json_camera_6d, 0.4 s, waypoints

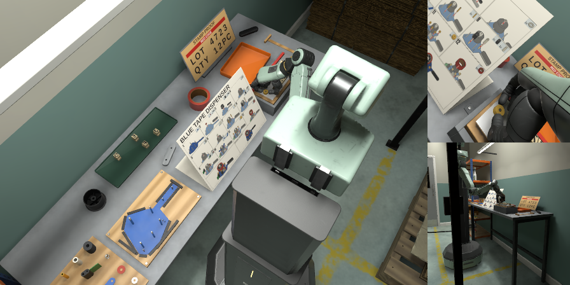R 229 -221 1686, 3 49 87, -96 -21 15, 10, tips 22 35 128, 24 77 131, 8 52 89, -13 49 79. Base. Camera 2296, -2 -50 -87
{"arm": {"position": [0.229, -0.221, 1.686], "rotation": [-0.261, 0.844, -0.468, -0.965, -0.214, 0.152], "gripper": 0.010, "thumb": [0.022, 0.035, 0.128], "index": [0.024, 0.077, 0.131], "middle": [0.008, 0.052, 0.089], "ring": [-0.013, 0.049, 0.079]}, "base": [0.000, 0.000, 0.000]}

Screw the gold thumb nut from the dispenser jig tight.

{"arm": {"position": [0.228, -0.223, 1.685], "rotation": [-0.317, 0.827, -0.465, -0.948, -0.265, 0.175], "gripper": 0.000, "thumb": [0.024, 0.052, 0.122], "index": [0.026, 0.063, 0.123], "middle": [0.008, 0.052, 0.085], "ring": [-0.013, 0.049, 0.075]}, "base": [-0.001, 0.000, 0.000]}
